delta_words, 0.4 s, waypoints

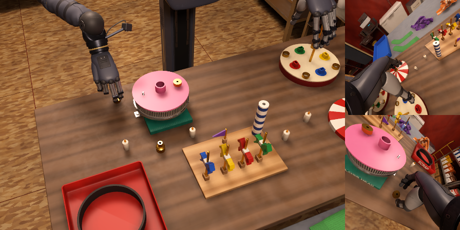R -201 786 783, 0 100 1, 35 1 -93, 38, tips 15 21 124, 24 74 125, 6 74 125, -10 40 66, -22 40 59. L 363 585 807, 0 100 0, -36 0 93, 96, tips 15 12 123, 21 -106 124, 4 -106 125, -13 -107 122, -28 -104 102. Base. Camera 833, -1 76 65, 100 2 0

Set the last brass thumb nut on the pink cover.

R down 30 open 1t500500500i500500500m500500500r500500500l500500500 L right 0 B500500500
